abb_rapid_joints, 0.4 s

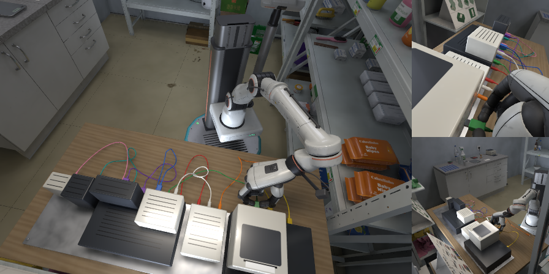R joints 3 28 52 -78 117 73, 705 -178 103, 32 -8 -94, -39 -92 -5, 2, tips 25 49 154, 26 82 156, 9 64 88, -14 61 79, -32 59 72. Torso joints 175. Base. Camera 854 -434 810, -54 18 -82, 24 97 5
MoveAbsJ [2.5,27.8,52.0,-77.5,117.1,72.8], vmax, fine, tool0;
g_MoveTo 2.4;
Set_thumb [24.5,49.4,154.4];
Set_index [25.8,81.9,156.4];
Set_middle [9.3,64.3,88.5];
Set_ring [-14.4,61.1,79.3];
Set_little [-31.6,59.1,71.8];
Set_torso [175.0];
Set_base [0.0,0.0,0.0];

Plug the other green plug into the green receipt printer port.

MoveAbsJ [2.5,29.6,49.3,-79.2,119.7,71.9], vmax, fine, tool0;
g_MoveTo 0.0;
Set_thumb [25.9,60.5,149.4];
Set_index [27.6,71.8,151.3];
Set_middle [9.3,64.2,88.6];
Set_ring [-14.5,61.1,78.9];
Set_little [-31.4,59.0,72.2];
